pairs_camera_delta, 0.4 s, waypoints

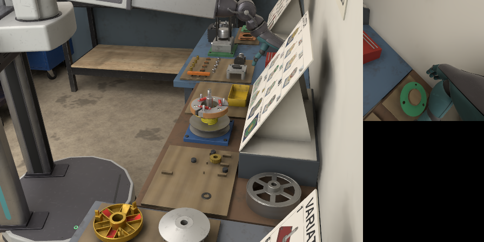R 336 -206 1418, 3 88 48, 99 4 -13, 93, tips 15 -22 116, 21 116 111, 4 118 116, -12 117 112, -29 113 90. Base. Camera 660, -4 -87 -50

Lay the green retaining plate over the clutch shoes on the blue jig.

position x=+24 y=+40 z=+14 rotation rx=-0.6 ry=-9.6 rz=-5.7 thumb thumb_x=+0 thumb_y=-1 thumb_z=-1 index index_x=+0 index_y=-1 index_z=+0 middle middle_x=+0 middle_y=+0 middle_z=+1 ring ring_x=+0 ring_y=+0 ring_z=+0 | base forward=+0 left=+0 turn_left=+0.0
